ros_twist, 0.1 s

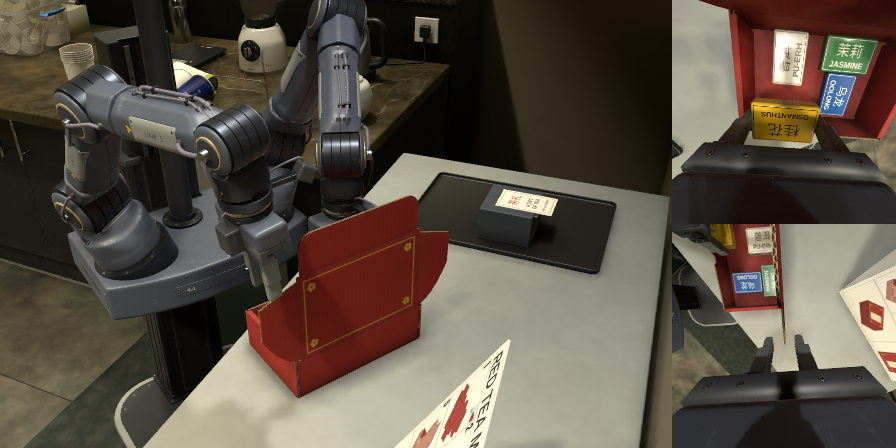R 586 -115 242, -1 12 -99, 100 2 -1, 30. L 464 99 103, 0 0 -100, -1 -100 0, 84. Base. Camera 1287 -464 796, -71 48 -51, 57 82 -3

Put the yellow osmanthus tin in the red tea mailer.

right_twist: {linear: {x: 0.000, y: 0.000, z: 0.000}, angular: {x: 0.00, y: 0.00, z: 0.00}}
right_gripper: {position: 0.030}
left_twist: {linear: {x: -0.001, y: 0.005, z: -0.108}, angular: {x: 0.00, y: 0.00, z: 0.00}}
left_gripper: {position: 0.079}
cmd_vel: {linear: {x: 0.000, y: 0.000}, angular: {z: 0.00}}
